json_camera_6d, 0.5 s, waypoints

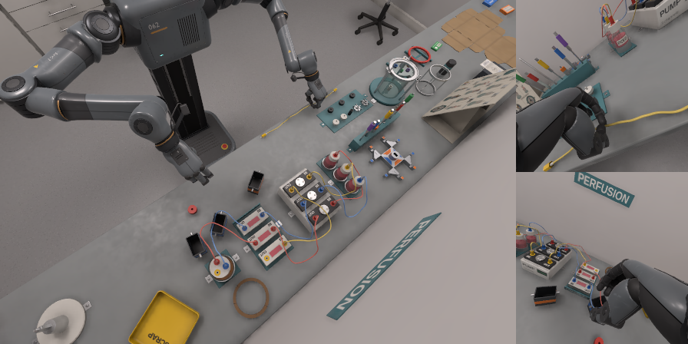R -171 -8 760, 15 26 95, 56 77 -30, 33, tips 17 22 124, 26 71 125, 6 71 125, -13 40 67. L 269 -333 1213, -6 39 92, -73 -64 23, 0, tips 18 -38 108, 24 -51 110, 6 -45 65, -13 -42 58. Base. Camera 1780, 6 -40 -92
{"right": {"position": [-0.171, -0.008, 0.760], "rotation": [0.811, -0.585, 0.029, 0.565, 0.768, -0.303], "gripper": 0.033, "thumb": [0.017, 0.022, 0.124], "index": [0.026, 0.071, 0.125], "middle": [0.006, 0.071, 0.125], "ring": [-0.013, 0.040, 0.067]}, "left": {"position": [0.269, -0.333, 1.213], "rotation": [-0.681, 0.657, -0.324, -0.730, -0.644, 0.228], "gripper": 0.000, "thumb": [0.018, -0.038, 0.108], "index": [0.024, -0.051, 0.110], "middle": [0.006, -0.045, 0.065], "ring": [-0.013, -0.042, 0.058]}, "base": [0.000, 0.000, 0.000]}

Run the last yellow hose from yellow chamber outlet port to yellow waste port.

{"right": {"position": [-0.173, -0.007, 0.762], "rotation": [0.809, -0.588, 0.029, 0.568, 0.766, -0.301], "gripper": 0.033, "thumb": [0.016, 0.023, 0.123], "index": [0.026, 0.072, 0.125], "middle": [0.006, 0.072, 0.125], "ring": [-0.013, 0.040, 0.067]}, "left": {"position": [0.269, -0.333, 1.211], "rotation": [-0.674, 0.662, -0.327, -0.736, -0.640, 0.221], "gripper": 0.000, "thumb": [0.018, -0.043, 0.106], "index": [0.024, -0.046, 0.106], "middle": [0.006, -0.045, 0.065], "ring": [-0.013, -0.042, 0.058]}, "base": [0.000, 0.000, 0.000]}
